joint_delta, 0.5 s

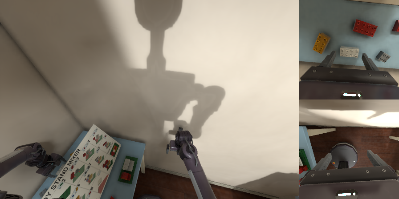R joints -4 1 -15 97 6 -93 9, 421 -139 147, 0 0 -100, 0 -100 0, 110. L joints 16 65 -58 43 -46 9 147, 274 644 47, 0 0 -100, -99 10 0, 81. Torso joints 916. Base. Camera 137 12 873, 73 7 -68, 10 -99 0

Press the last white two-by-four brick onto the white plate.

R500500500499500500500500 L527452481423503507469500 B500500500
